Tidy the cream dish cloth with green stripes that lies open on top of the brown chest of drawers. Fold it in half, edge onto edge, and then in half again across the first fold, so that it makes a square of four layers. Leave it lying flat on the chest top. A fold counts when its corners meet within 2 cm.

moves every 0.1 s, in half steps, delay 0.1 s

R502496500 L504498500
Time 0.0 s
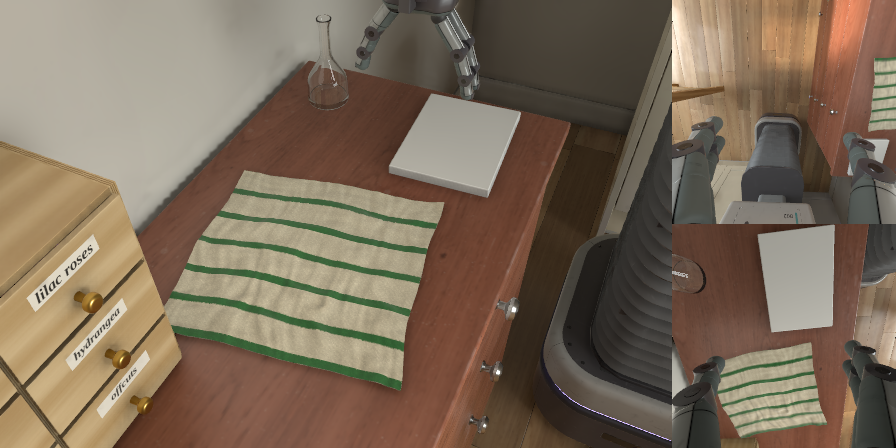C545 R522614431500600500589500454126t500425646i512574647m488574647e538587519 L600570337500600500411500546126t500575645i512426647m488426647e695519357

R492500499t500506500i500494500m500494500
R476506499500498500500t500512500i500489500m500489500e491506493
R456510497500496500500t500511500i500489500m500489500e489510487
R440514496500494500500t500510499i500490499m500490499e488508483 L502496502e492506499
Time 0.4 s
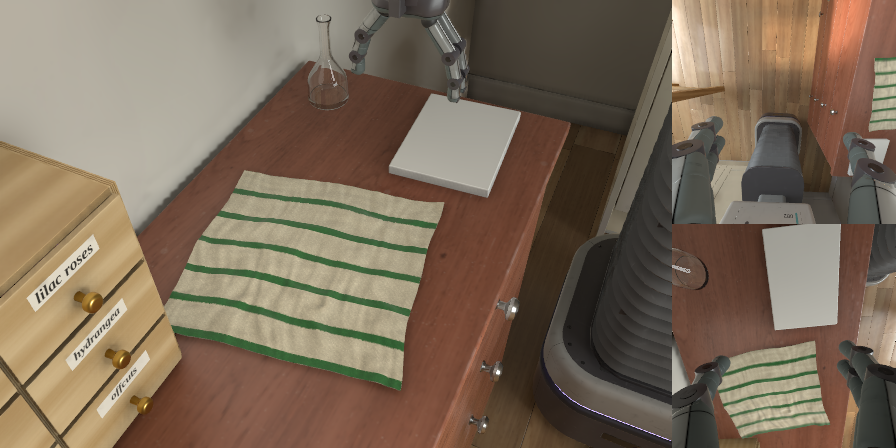C545 R516616431500600500589500455111t500435646i512564647m488564647e537588517 L600570337500600500411500546126t500575645i512426647m488426647e695520357

R426522494500492502500t500507500i500489500m500489500 Le494502499
R416524493500490502500t500506500i500489500m500489500e486494476
R412530493500492502500t500505500i500488500m500488500e483494472
R410536493500492502500t500506500i500489500m500489500
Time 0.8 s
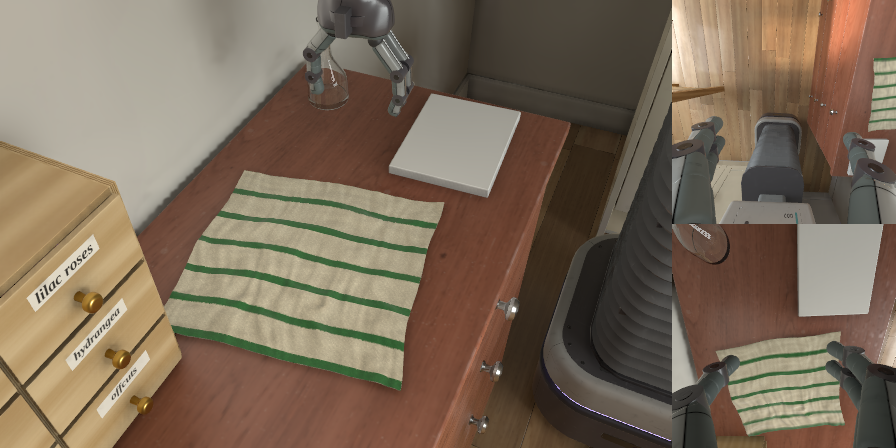C545 R498622429501600500592500461091t500443646i512551647m488551647e534588513 L600570337500600500411500546126t500575645i512426647m488426647e695520357

R412538491500492502500t500507500i500489500m500489500
R416544493500492502500t500508500i500488500m500488500
R418550493500494502500t500509500i500488500m500488500
R420552494498494502500t500509500i500488500m500488500
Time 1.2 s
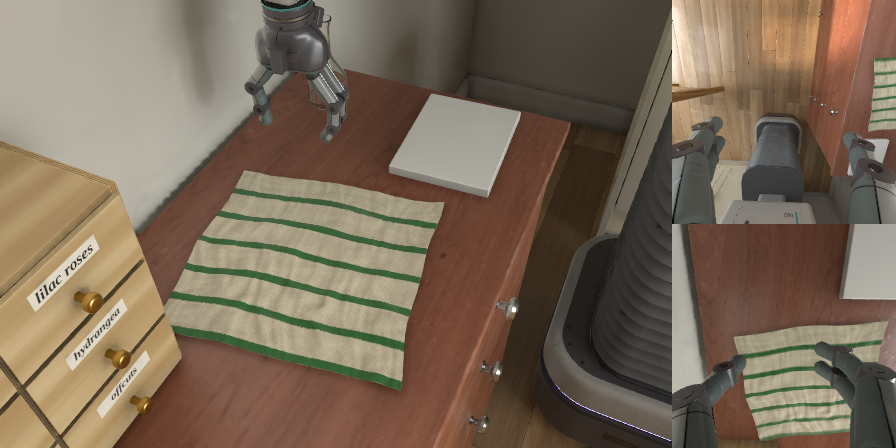C545 R479632427501600501594500466068t500452646i512537647m488537647e530585506 L600569337500600500411500546126t500575645i512426647m488426647e695520357

R430546495498494502500t500509500i500489500m500489500
R440540496500496502500t500509500i500495500m500495500
R452530495500496502500t500511500i500495500m500495500
R466520496t500512500e487486468
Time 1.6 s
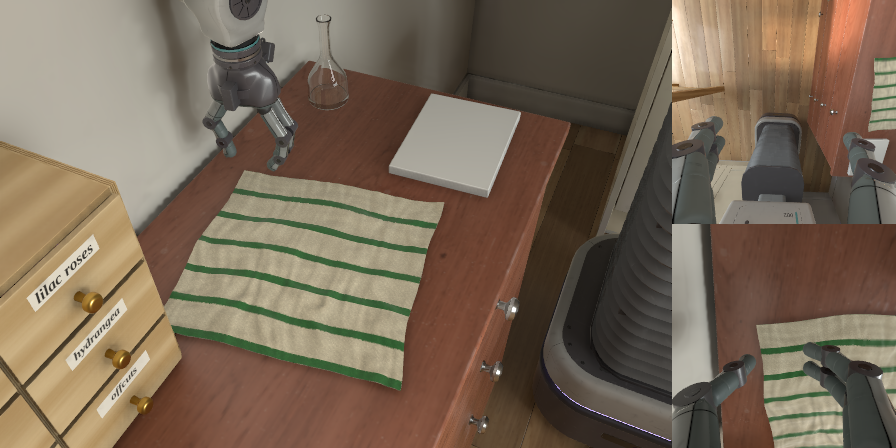C545 R465642426501600500595499469048t500463646i512528647m488528647e526583498 L600569337500600500411500546126t500575645i512426647m488426647e695520357

R482510498t500503499i500496499m500496499e490488479
R496500502t500510497i500490497m500490497e495494489
Rt500504500i500499500m500499500e495498493
Rt500507499i500497500m500497500
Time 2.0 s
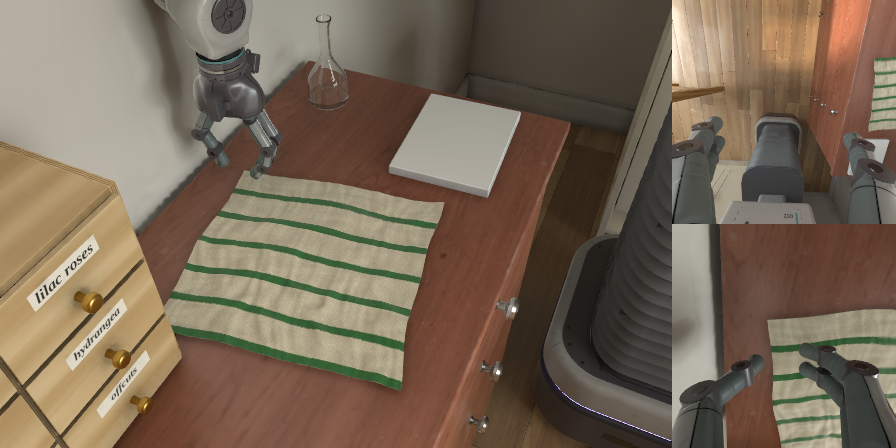C545 R462644426500600500595500470031t500473644i512521645m488521645e525582496 L600570337500600500411500546126t500575645i512426647m488426647e695519357

Rt500500501i500505501m500505501
hold
hold
hold
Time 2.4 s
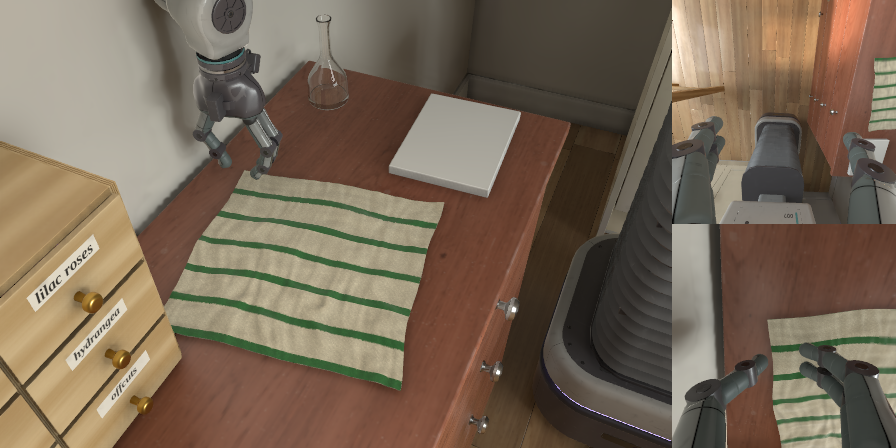C545 R462644426500600500595500470035t500474645i512526646m488526646e526582496 L600569337500600500411500546126t500575645i512426647m488426647e695519357

R506494501
R506492501
hold
hold
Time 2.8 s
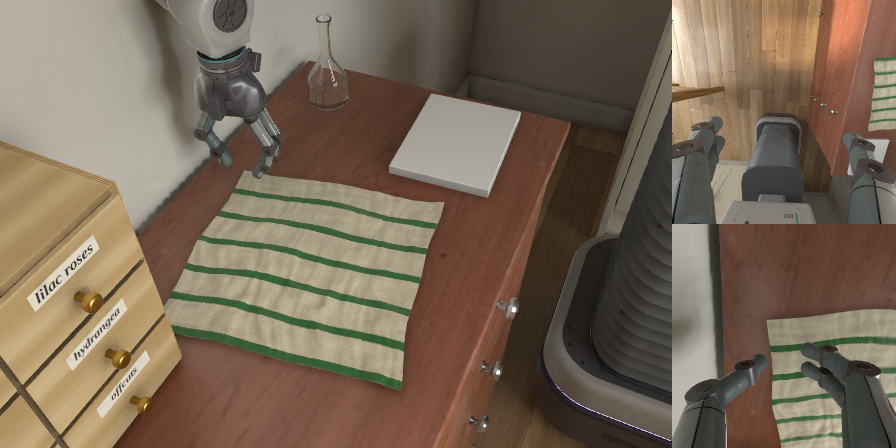C545 R462643426500600500595500470036t500473645i512526646m488526646e526582497 L600569337500600500411500546126t500575645i512426647m488426647e695519357

R504500502
R502516500500498500500
R502534498
R502540498500498500500
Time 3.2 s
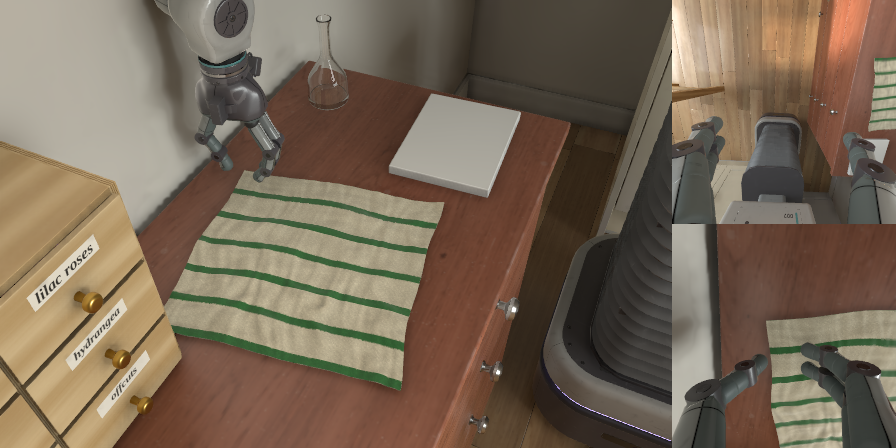C545 R462648426500600500596500470036t500473645i512526646m488526646e525582496 L600569337500600500411500546126t500575645i512426647m488426647e695519357

R502534500
R502518500
hold
hold
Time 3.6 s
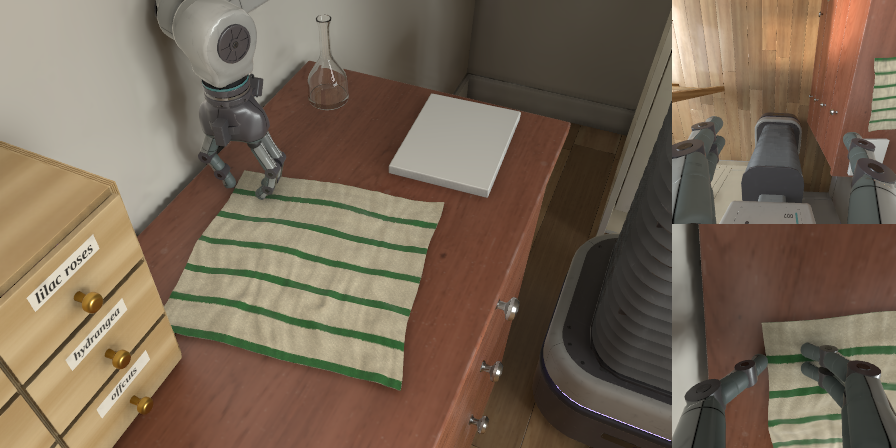C545 R462653425500600500596500471036t500473645i512526646m488526646e525582495 L600569337500600500411500546126t500575645i512426647m488426647e695519357

hold
R502498502
R502502502
R504504500
R504502500
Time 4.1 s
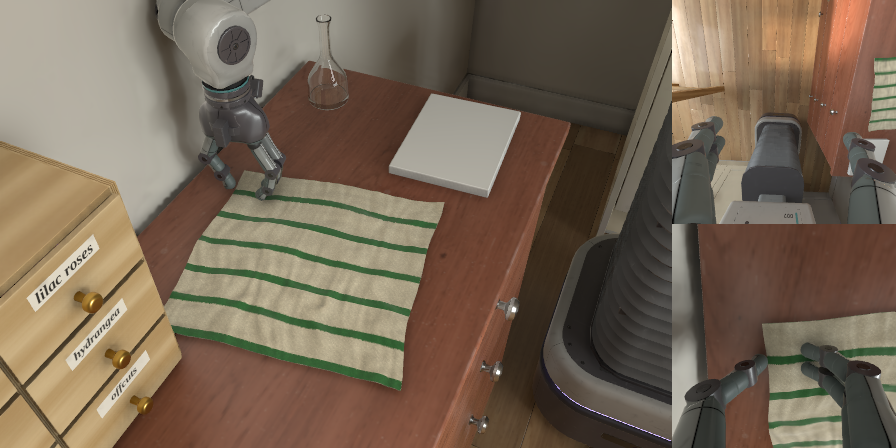C545 R462654426500600500596500471036t500473645i512526646m488526646e525582495 L600569337500600500411500546126t500575645i512426647m488426647e695519357

R504500500
R502500500
hold
R502500502i500500501m500500501
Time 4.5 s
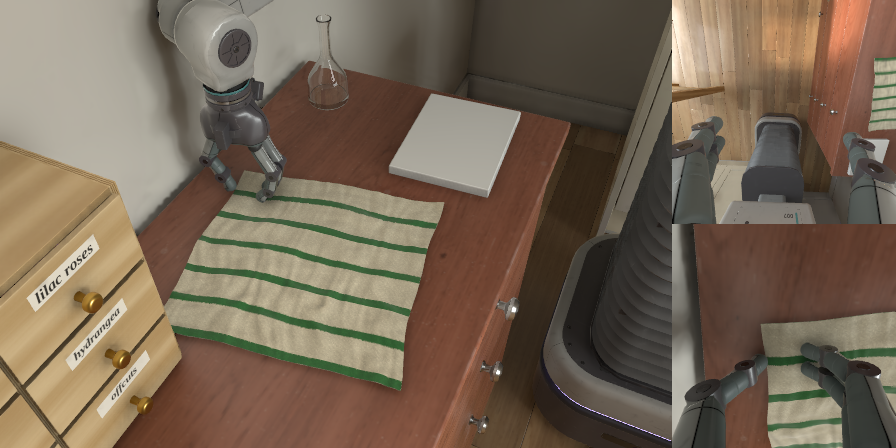C545 R462655426501600500596499471036t500473645i512526647m488526647e525582495 L600569337500600500411500546126t500575645i512426647m488426647e695519357

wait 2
R504500500
R506502501t500504499i500497499m500497499
R508502499t500502500i500498500m500498500
R510502499t500504500i500496500m500496500
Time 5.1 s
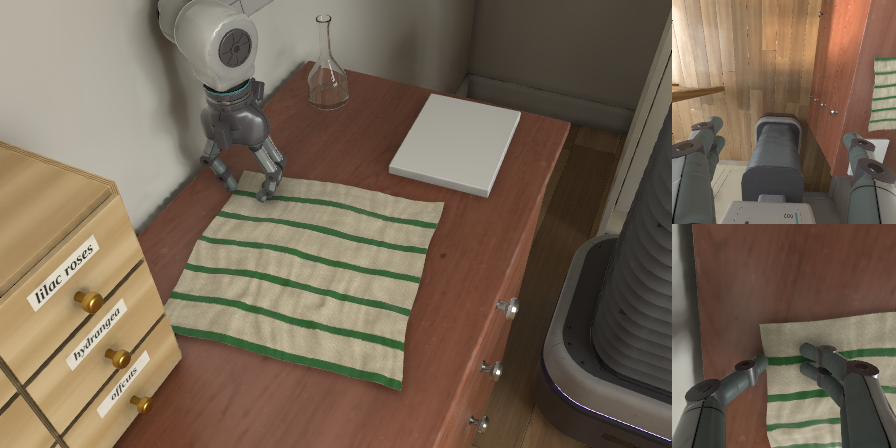C545 R463655425501600500596499471031t500475645i512524646m488524646e525582495 L600569337500600500411500546126t500575645i512426647m488426647e695520357

R510500499t500503501
R510500501t500504501i500497501m500497501
R510502501t500505500i500497501m500496501
R510502499t500506500i500496501
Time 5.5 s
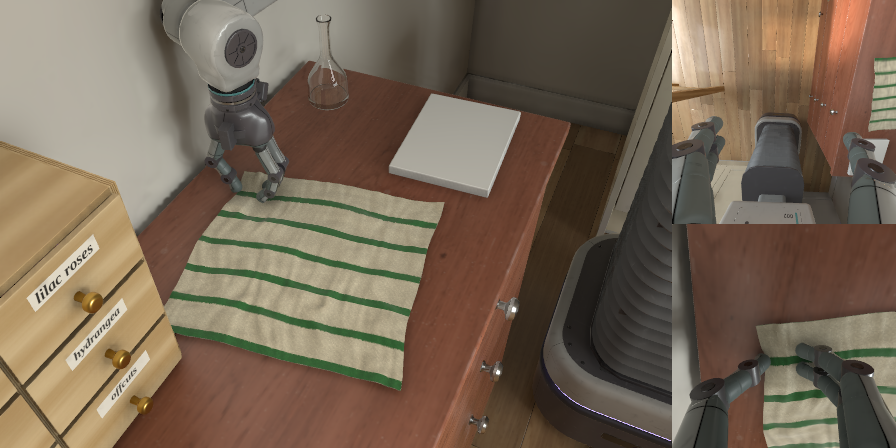C545 R464655425500600500596500471025t500477646i512519646m488519646e525583496 L600569337500600500411500546126t500575645i512426647m488426647e695520357

R510502499500498500500t500506499i500496500m500495500
R510502499t500506500i500496500m500495500
R510502501500500500500t500505500i500496500m500496500
R510502501t500505500i500496500m500496500
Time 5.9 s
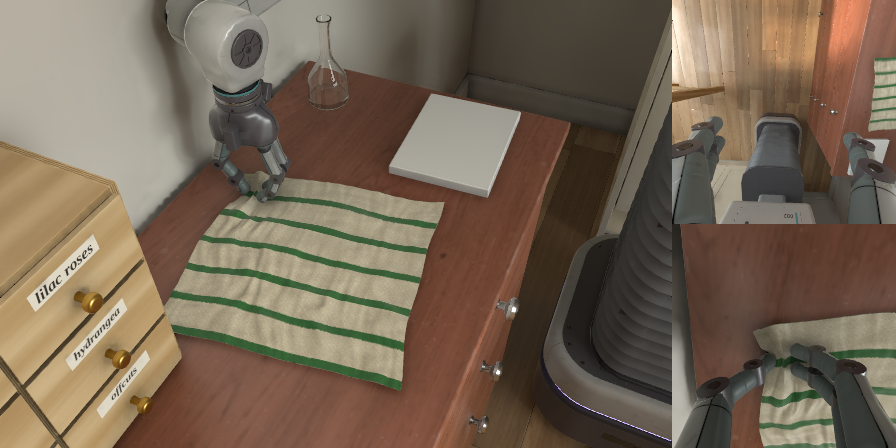C545 R465655424500600500596500472013t500483646i512514646m488513646e526583497 L600569337500600500411500546126t500575645i512426647m488426647e695520357

R510502499t500505500i500496501m500496501
R510502499t500506500i500496501m500496501
R510502501t500505500i500496501m500496501
Rt500506500i500495500m500495500
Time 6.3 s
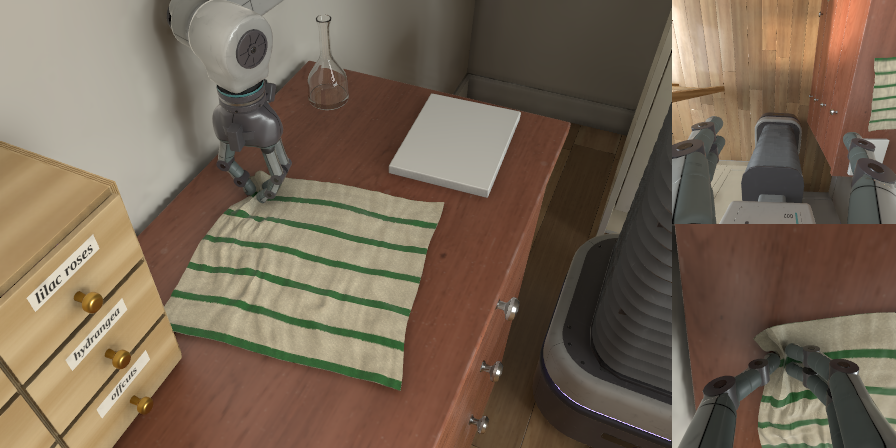C545 R467655424500600500596500472002t500489646i512508647m488508647e526583497 L600569337500600500411500546126t500575645i512426647m488426647e695520357

Rt500506500i500495500m500495500
Rt500506500i500495500m500494500
Rt500507499i500495500m500494500
Rt500505498i500497499m500497499
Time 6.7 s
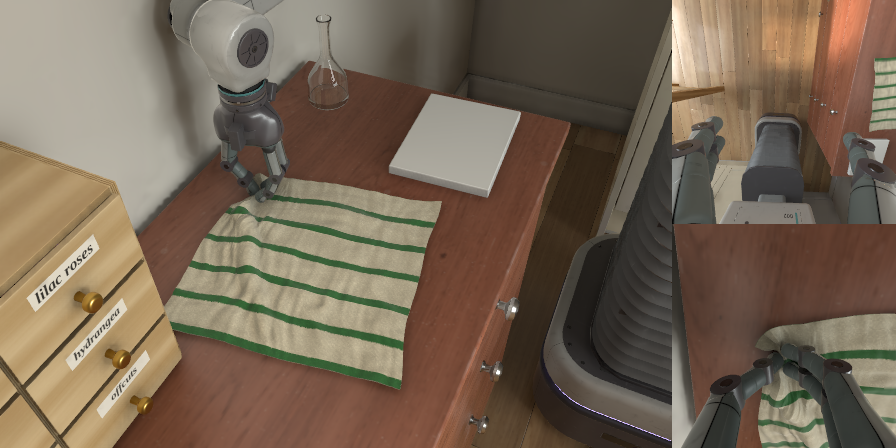C545 R467654424500600500596500472000t500491647i512505648m488505648e526583497 L600569337500600500411500546126t500575645i512426647m488426647e695520357

Rt500509496i500494497m500494497
Rt500513494i500491496m500491496
R504504502m500490496
hold
R506500503502500500500
R510486501503502508500
R519470496506502517500
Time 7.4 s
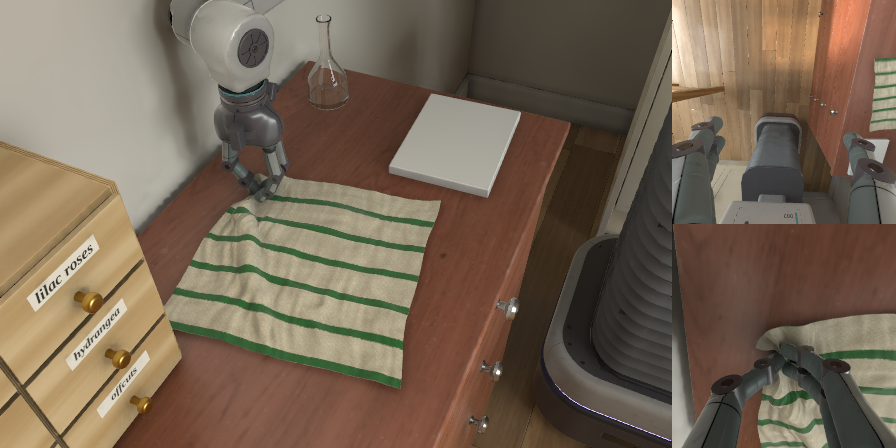C545 R467654424499600500596501471000t500492647i512504647m488505647e526583498 L600570337500600500411500546126t500575645i512426647m488426647e695520357

R535452490510502523500
R552448485511500529500
R564454483511500531500
R573464477509500531500
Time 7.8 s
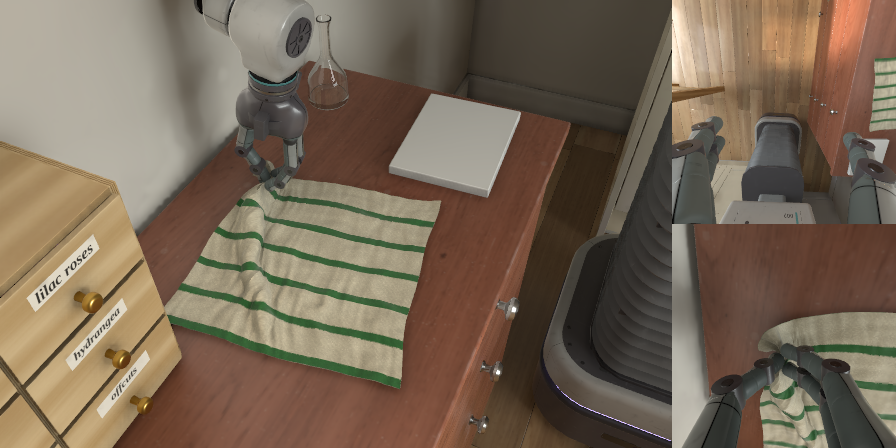C545 R475645422480598507593522472000t500492647i512504647m488504648e528585503 L600569337500600500411500546126t500575645i512426647m488426647e695519357

R577474476509500529500
R581482474509502525500
R583490475508502523500
R583498475506500523500
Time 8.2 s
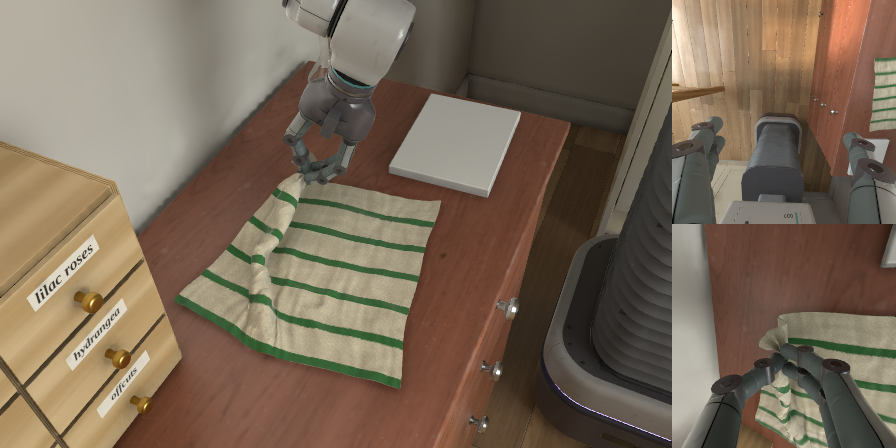C545 R491641416460590513586543473000t500492647i512504647m488504648e527584501 L600569337500600500411500546126t500575645i512426647m488426647e695519357

R581506476506500519500
R581512476505500513500
R579518476503500508500
R573522479503500506500
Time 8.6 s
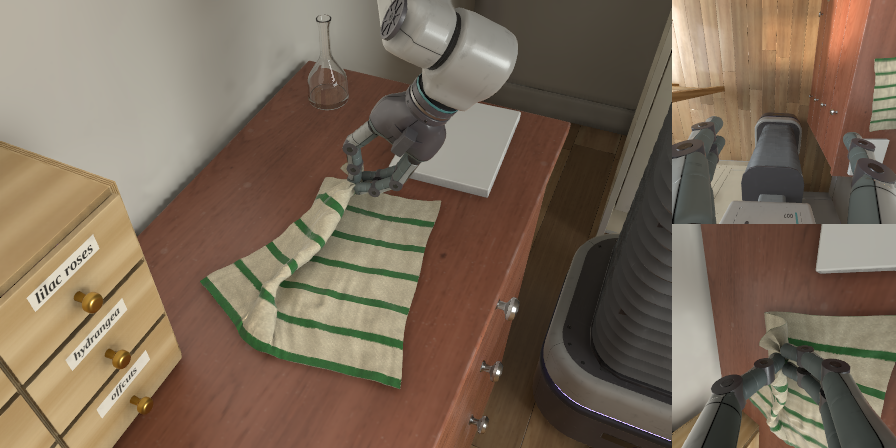C545 R510643410448584517580555475000t500492647i512504647m488504648e524579492 L600569337500600500411500546126t500575645i512426647m488426647e695519357

R560524482502500504500
R548524487500500502500e491474449
R537524492
R527516493500500500500 L504498502
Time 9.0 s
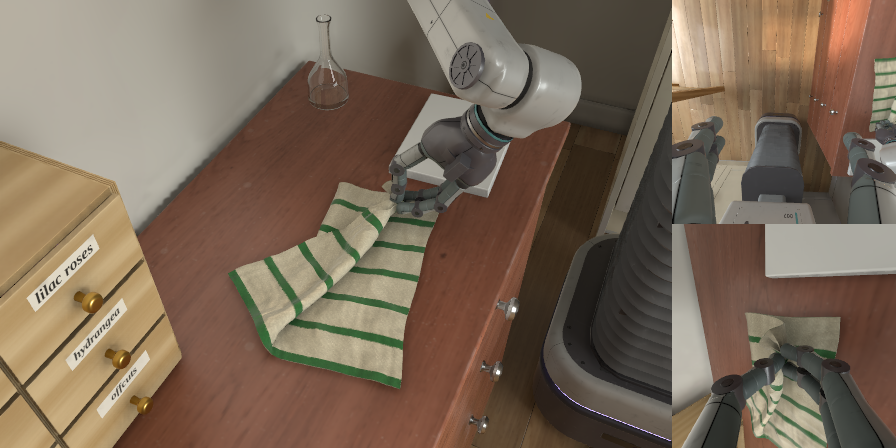C545 R521649407445582517578557475000t500492647i512504647m488504648e522574482 L600569337500600500411500546126t500575645i512426647m488426647e695519357

R516510498
hold
hold
hold
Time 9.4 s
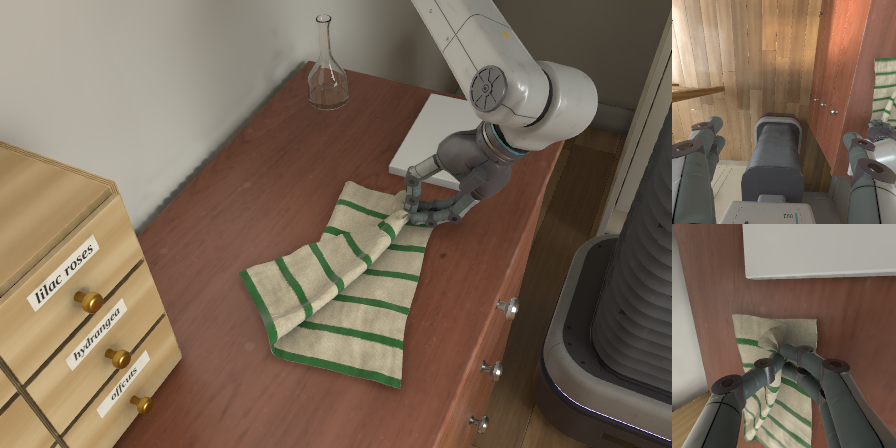C545 R522651406446582518578557475000t500492647i512504647m488504648e522573480 L600570337500600500411500546126t500575645i512426647m488426647e695519357

hold
hold
R502496500
R500496500
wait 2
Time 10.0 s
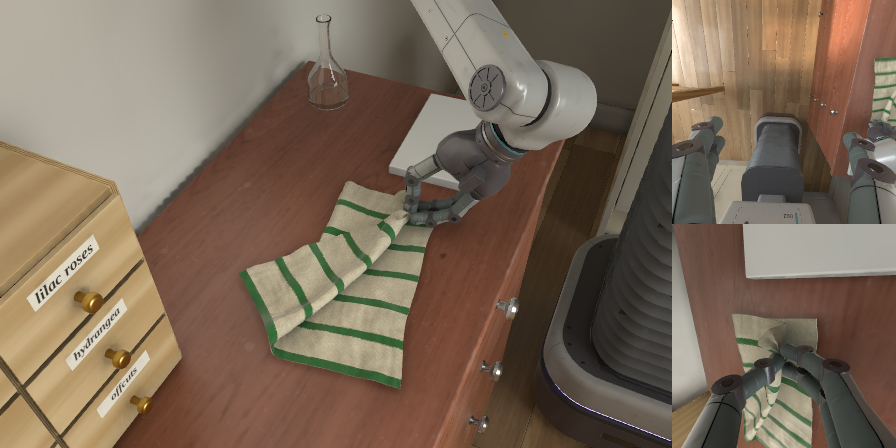C545 R522651406446582518578557475000t500492647i512504647m488504648e522573480 L600570337500600500411500546126t500575645i512426647m488426647e695519357

hold
R498492502t500509496i500494497m500494497
R492488503t500498498i500505499m500505499
R494490503t500487499i500516499m500515499
Rt500484499i500518499m500518499
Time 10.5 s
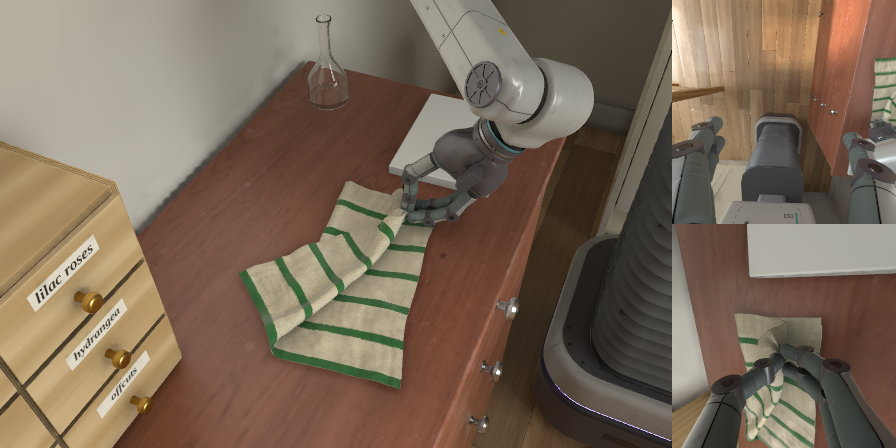C545 R521650407446582518578557475000t500491646i512506647m488506647e522573481 L600570337500600500411500546126t500575645i512426647m488426647e695519357

Rt500486500i500515500m500515500
hold
hold
R502496502
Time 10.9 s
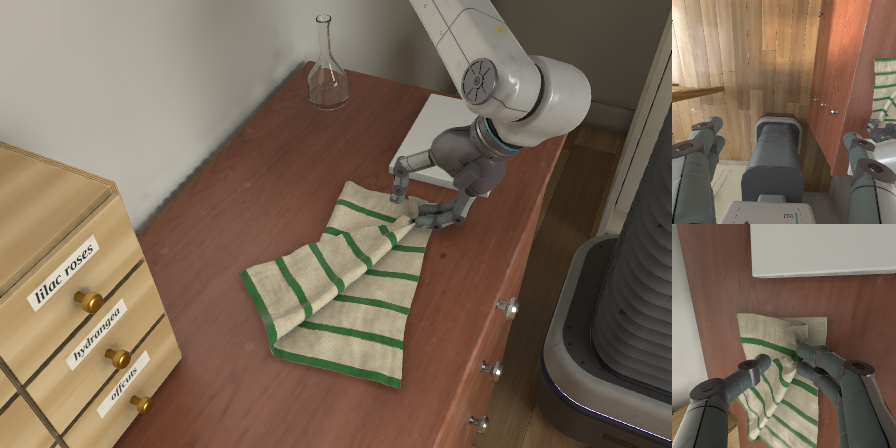C545 R521650407446582518578557475029t500476645i512523646m488522647e522573481 L600570337500600500411500546126t500575645i512426647m488426647e695519357

hold
R504494500
R512486497497500494500
R523476492495500485500t500497500i500503500m500503500
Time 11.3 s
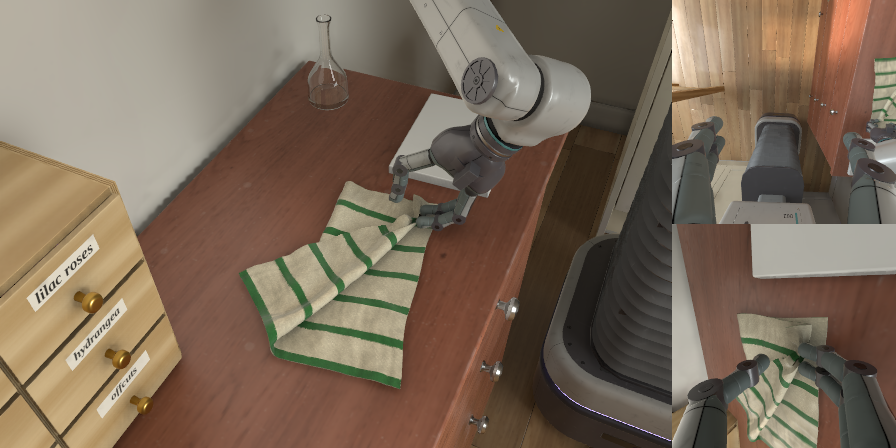C545 R521649407446582517579557475030t500476645i512523646m488523647e522573482 L600570337500600500411500546126t500575645i512426647m488426647e695519357

R526462487492500477500
R520452482491500473500
R500446478489504471500
R476454475491508473500
